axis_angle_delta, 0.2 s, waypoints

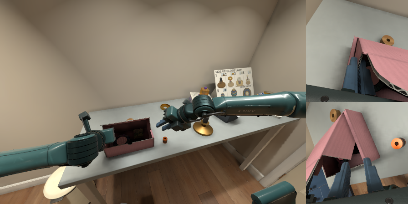R 441 -145 139, 44 51 -74, -17 -76 -63, 24. L 479 111 125, 81 2 -59, 3 -100 1, 2. Base. Head -14 31. Camera 116 -22 480, 83 -21 -52, -25 -97 0

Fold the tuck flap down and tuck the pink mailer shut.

right position: 0.0 -0.6 0.4; rotation: 0.82 0.58 -0.05 9.2
left position: 0.1 0.0 -0.5; rotation: 0.28 0.95 -0.12 1.5; gripper: 0.0
